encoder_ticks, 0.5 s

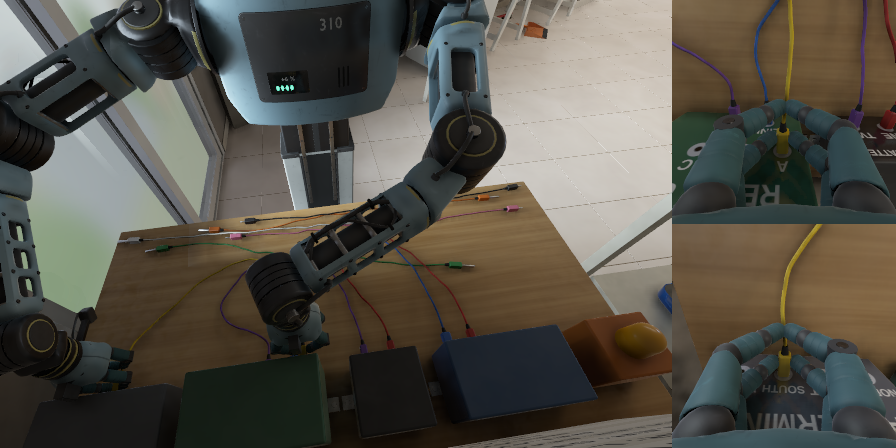R joints 65 65 -91 77 85 -65 -81, 469 -442 49, 0 0 -100, -7 100 0, 0, tips 19 -6 130, 19 7 130, -19 13 130, -19 -12 130. L joints 73 -4 -93 62 75 -81 -21, 467 -80 104, 0 0 -100, -2 100 0, 0, tips 19 8 130, 19 -5 130, -19 -14 130, -19 12 130. Torso joints 794. Base. Camera 635 -18 674, -59 5 -81, 13 99 -4
2790,2793,1009,2924,3016,1313,1125,0,19,-6,130,19,7,130,-19,13,130,-19,-12,130,2875,2000,992,2753,2905,1128,1810,0,19,8,130,19,-5,130,-19,-14,130,-19,12,130,794,0,0,2048

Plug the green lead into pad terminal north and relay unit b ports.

2789,2986,1019,3188,2979,1299,1248,38,19,-28,131,19,27,131,-19,28,131,-19,-28,131,2892,2120,1007,3058,2895,1064,2017,38,19,27,131,19,-27,131,-19,-28,131,-19,28,131,794,0,0,2048
